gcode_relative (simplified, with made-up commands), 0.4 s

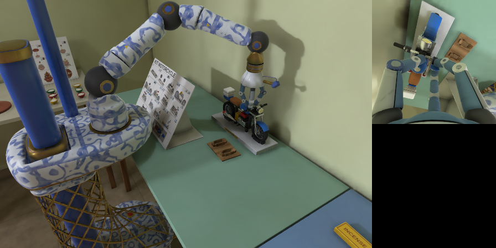R 582 -198 186, 4 4 -100, -99 16 -3, 14, tips 0 -28 146, 8 4 146, -7 5 146. Base. Camera -70 -856 674, 40 74 -54, 87 -49 -3

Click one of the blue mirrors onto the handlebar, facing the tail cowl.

G91 G1 X0.4 Y-0.4 Z-8.8 A0.0 B0.0 C0.0 S0.0
M100 (middle) -0.9 0.1 0.5
